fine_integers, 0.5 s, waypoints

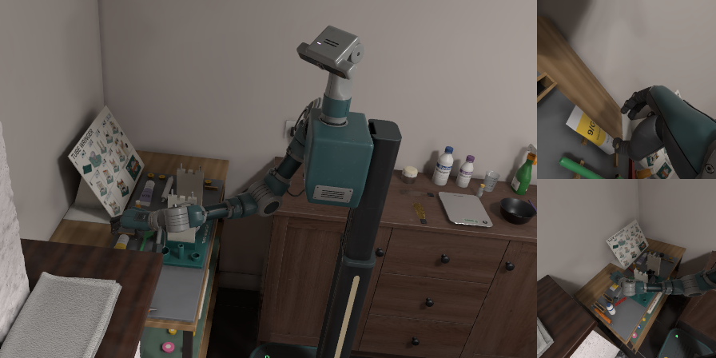R 645 -12 104, 42 -38 -83, 90 5 43, 42, tips 15 18 124, 24 76 126, 6 75 125, -10 40 66, -21 39 60. Base. Camera 231 1333 1194, -1 -85 -52, -99 -5 10
64473,-1237,10409,18355,17634,566,4202,1533,1833,12390,2361,7564,12588,581,7504,12482,-985,4031,6610,-2124,3926,6004,0,0,0

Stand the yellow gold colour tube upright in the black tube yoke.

64907,-2383,7773,19037,17670,-785,4216,1539,1807,12393,2358,7562,12589,581,7513,12486,-986,4031,6613,-2100,3928,6012,-1,3,0
